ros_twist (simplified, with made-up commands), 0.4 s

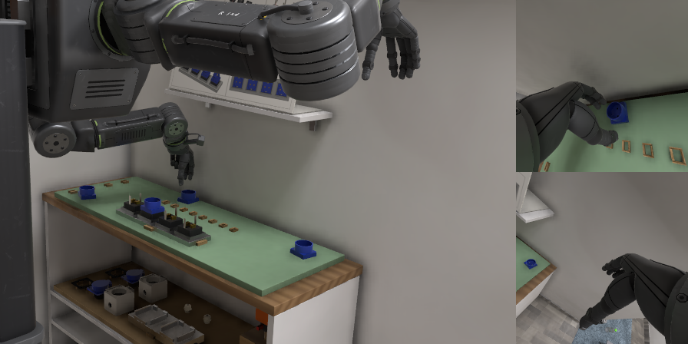R 400 -405 455, 0 0 -100, 100 0 0, 81, tips 13 -10 103, 18 89 104, 3 90 105, -11 90 102, -24 88 86. L 555 266 87, -1 0 -100, -83 -55 1, 49, tips 13 -8 104, 20 -70 105, 6 -70 105, -9 -34 55, -18 -33 50. Base. Camera -501 -945 550, 72 64 -26, 68 -73 6

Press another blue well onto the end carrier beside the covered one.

right_twist: {linear: {x: 0.000, y: -0.001, z: 0.000}, angular: {x: 0.00, y: 0.00, z: 0.00}}
right_gripper: {position: 0.081}
right_thumb: {thumb_x: 0.000, thumb_y: 0.000, thumb_z: 0.000}
right_index: {index_x: 0.000, index_y: 0.000, index_z: 0.000}
right_middle: {middle_x: 0.000, middle_y: 0.000, middle_z: 0.000}
right_ring: {ring_x: 0.000, ring_y: 0.000, ring_z: 0.000}
right_little: {little_x: 0.000, little_y: 0.000, little_z: 0.000}
left_twist: {linear: {x: 0.037, y: 0.015, z: -0.035}, angular: {x: 0.00, y: -0.01, z: 0.31}}
left_gripper: {position: 0.049}
left_thumb: {thumb_x: 0.000, thumb_y: 0.000, thumb_z: 0.000}
left_index: {index_x: 0.000, index_y: 0.000, index_z: 0.000}
left_middle: {middle_x: 0.000, middle_y: 0.000, middle_z: 0.000}
left_ring: {ring_x: 0.000, ring_y: 0.000, ring_z: 0.000}
left_little: {little_x: 0.000, little_y: 0.000, little_z: 0.000}
cmd_vel: {linear: {x: 0.000, y: 0.000}, angular: {z: 0.000}}
